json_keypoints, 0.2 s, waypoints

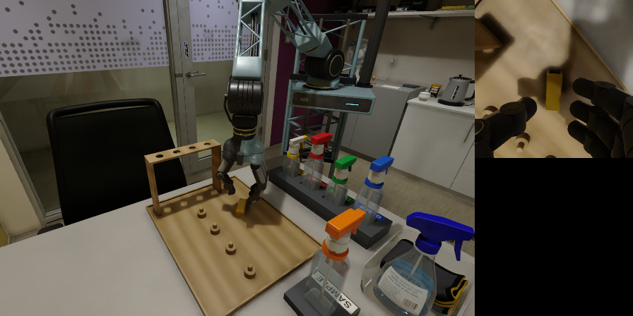R 755 -159 84, 0 0 -100, -15 99 0, 40, tips 0 -33 176, 30 31 178, 0 30 178, -30 30 178. Base. Camera 1329 19 508, -84 -29 -47, -33 94 2
{"arm": {"points": [755.6, -159.0, 203.8, 759.9, -188.9, 83.9, 751.0, -129.6, 83.8], "thumb": [0.0, -33.2, 175.9], "index": [30.3, 30.6, 177.8], "middle": [0.0, 30.1, 177.9], "ring": [-30.3, 30.1, 177.9]}, "base": [0.0, 0.0, 0.000]}

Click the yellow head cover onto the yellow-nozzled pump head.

{"arm": {"points": [755.1, -159.6, 195.7, 759.4, -189.3, 75.8, 750.6, -130.1, 75.7], "thumb": [0.0, -32.5, 175.5], "index": [30.3, 30.8, 177.8], "middle": [0.0, 30.2, 177.8], "ring": [-30.3, 30.3, 177.9]}, "base": [0.1, 0.0, 0.000]}
